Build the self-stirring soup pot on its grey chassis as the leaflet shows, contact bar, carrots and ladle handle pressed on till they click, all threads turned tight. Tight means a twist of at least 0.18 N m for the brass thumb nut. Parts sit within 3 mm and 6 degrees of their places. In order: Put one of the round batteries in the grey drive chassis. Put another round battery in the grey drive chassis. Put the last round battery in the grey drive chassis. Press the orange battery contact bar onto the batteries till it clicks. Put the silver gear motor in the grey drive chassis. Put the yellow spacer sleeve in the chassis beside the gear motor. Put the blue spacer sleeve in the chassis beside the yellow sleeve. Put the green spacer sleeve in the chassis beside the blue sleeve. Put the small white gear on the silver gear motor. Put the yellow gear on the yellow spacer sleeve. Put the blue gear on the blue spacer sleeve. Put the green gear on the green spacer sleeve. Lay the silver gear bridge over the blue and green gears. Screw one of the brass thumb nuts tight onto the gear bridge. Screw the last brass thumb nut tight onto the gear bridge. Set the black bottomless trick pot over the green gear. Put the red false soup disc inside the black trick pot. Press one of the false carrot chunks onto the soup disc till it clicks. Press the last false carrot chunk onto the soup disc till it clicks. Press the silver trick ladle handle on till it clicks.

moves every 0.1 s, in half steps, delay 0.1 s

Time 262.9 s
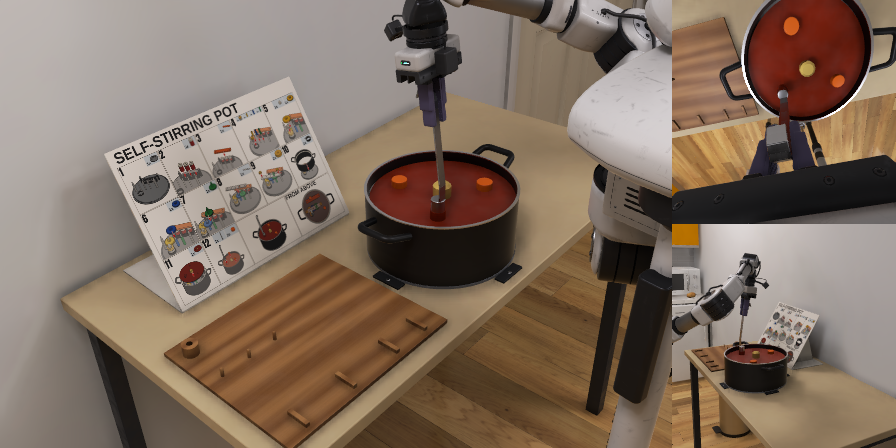C534 R533635529511599491567499574016e611610541

R501494501e504492496
hold
R500494500
hold
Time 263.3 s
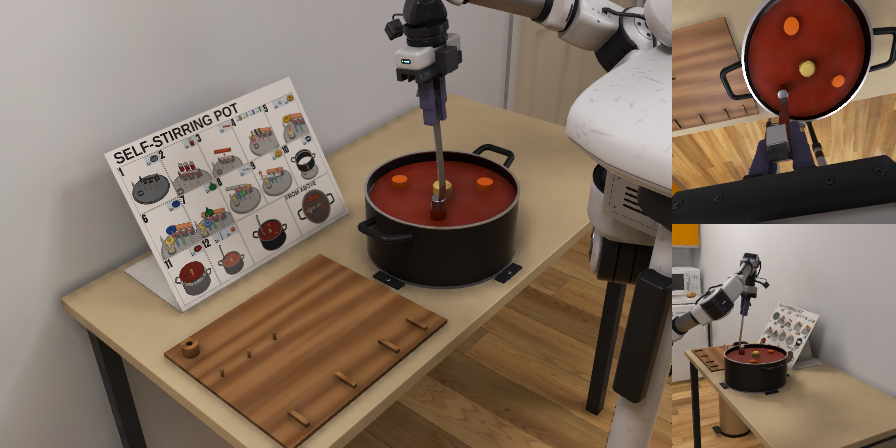C534 R533635529511599490567500574016e612610540

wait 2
R500500500
R499504501500500500510
R499504501500500500508
hold
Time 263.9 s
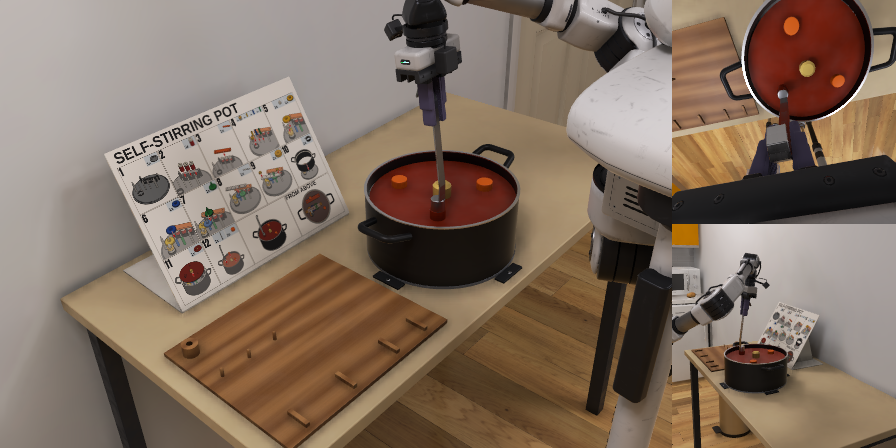C534 R533635529511599491567500574016e611610540

R500502500
hold
hold
hold
hold
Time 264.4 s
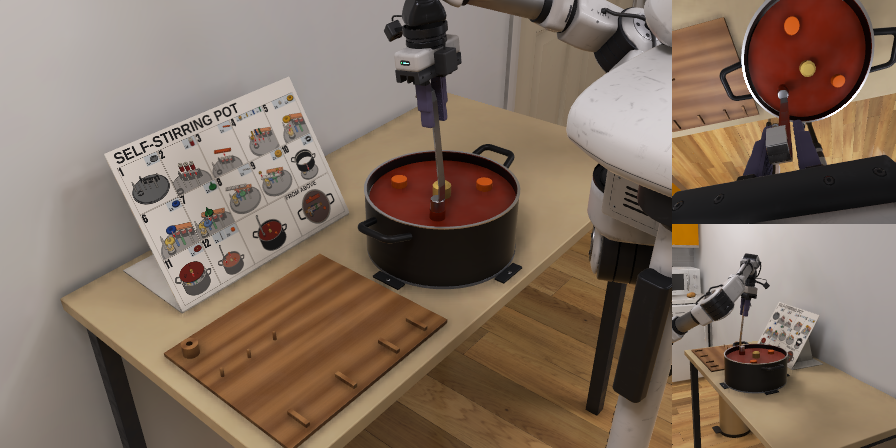C534 R533636529511599490567500574024e611610540

R500486500
R499474501
R489470511
R475476523e473484496
R453480544e453478493
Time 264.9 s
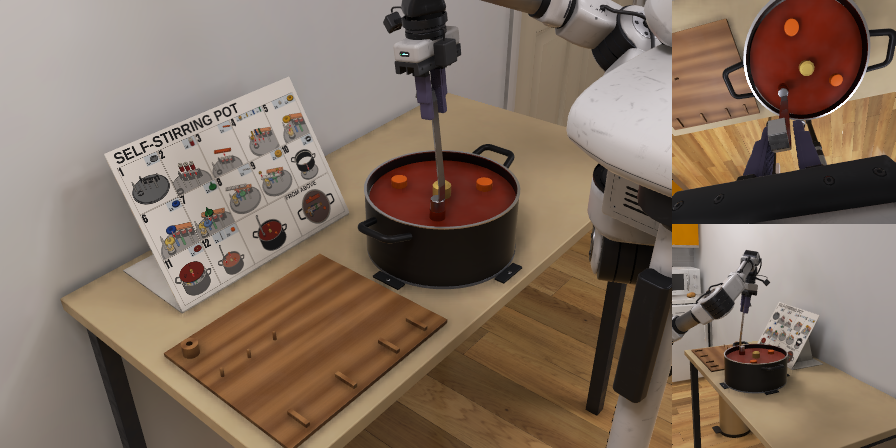C534 R532631530510599490567500574024e610609540

R436482561500500500540e438474492
R431484564500500500540e431474490
R436488558503500500540e434476487
R458498540503500500540e456490493
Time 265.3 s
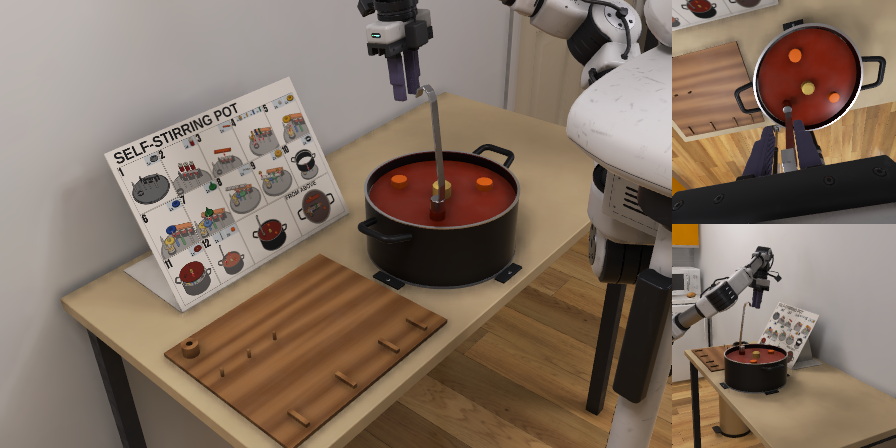C534 R520627541511599490567500574032e598604539

R477508523501500501533e479500499
R490510510
R497506503
hold
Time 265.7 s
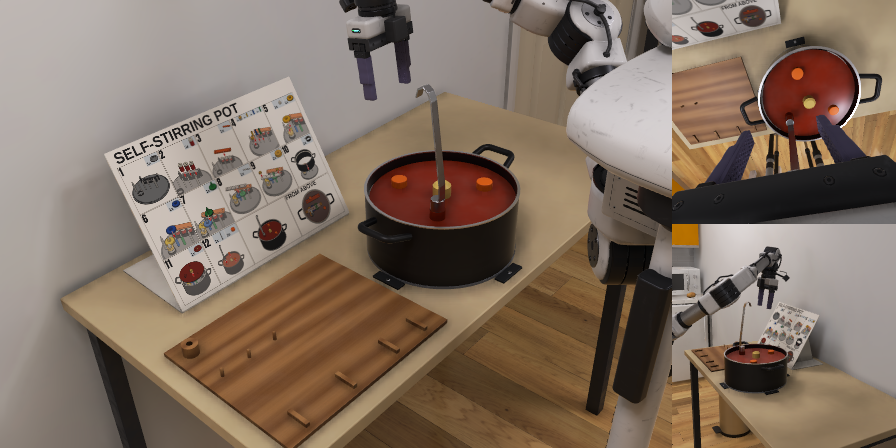C534 R514628547511599490567500574079e591603538

hold
hold
hold
hold
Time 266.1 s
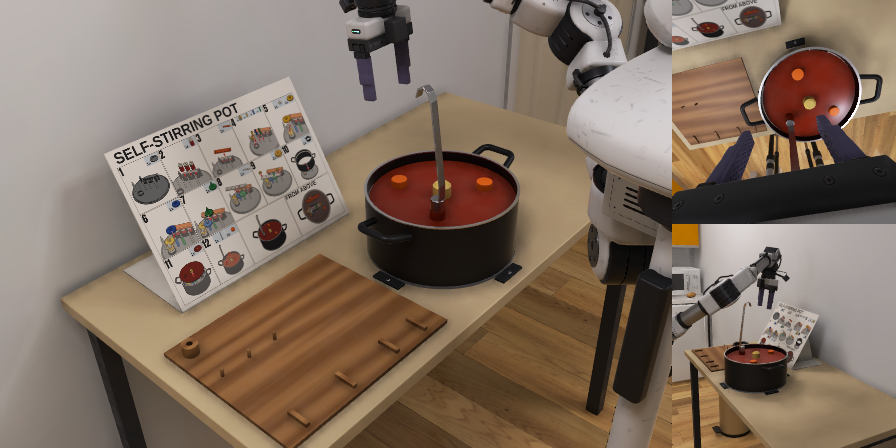C534 R514628547510599491567500574079e592603538

hold
hold
hold
hold
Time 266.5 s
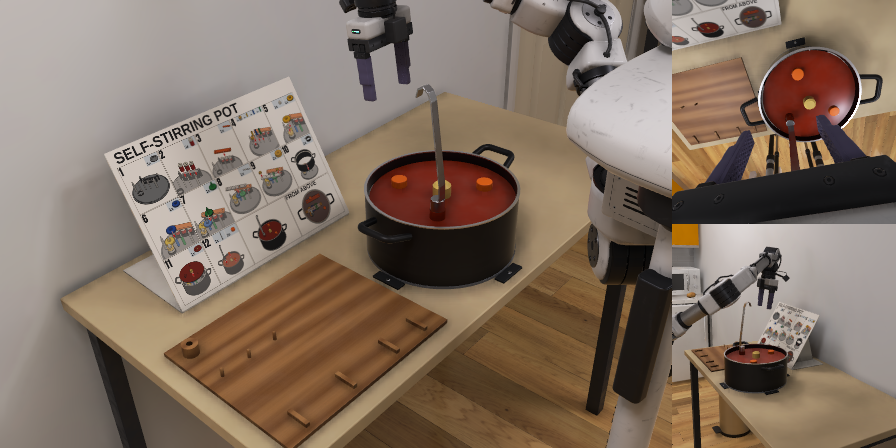C534 R514628547510599491567500574079e592603538

hold
hold
hold
hold
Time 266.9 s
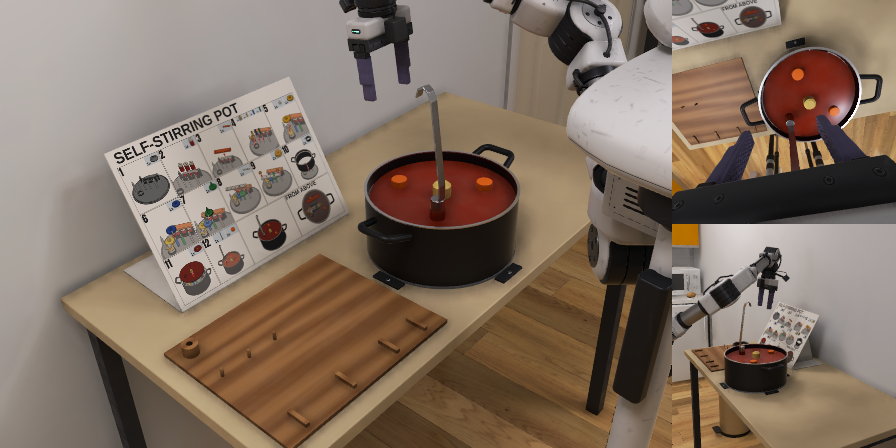C534 R514628547510599491567500574079e592603538

done
